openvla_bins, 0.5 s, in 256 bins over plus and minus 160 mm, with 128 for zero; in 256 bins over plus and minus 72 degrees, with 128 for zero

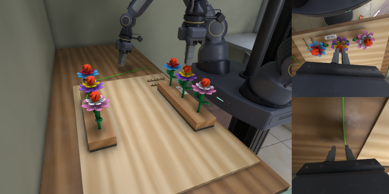R -137 -189 1011, -21 89 41, 54 45 -71, 30. L 151 -128 646, -2 85 52, 11 52 -85, 8. Base. Camera 432, 2 -85 -53

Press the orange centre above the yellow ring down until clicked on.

128 128 128 128 128 128 70 128 137 133 128 128 128 21 128 128 128
